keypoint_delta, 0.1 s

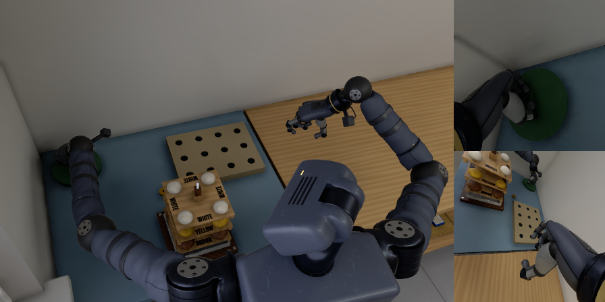R 301 964 881, 0 100 -1, -99 0 17, 36, tips 15 12 111, 15 82 112, 6 44 74, -10 40 66, -21 39 59. L -428 1187 899, 0 100 0, 75 0 -67, 11, tips 18 -28 107, 18 -64 108, 6 -44 65, -9 -41 58, -21 -40 52. Base. Camera 1199, 5 77 64, 100 -7 0

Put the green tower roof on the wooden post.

R500500500495500501504500499t500500499m500500500r500500500l500500500 L501485500492500507509500492t500493496i502510496m500500499r499499499l500500500 B500500500
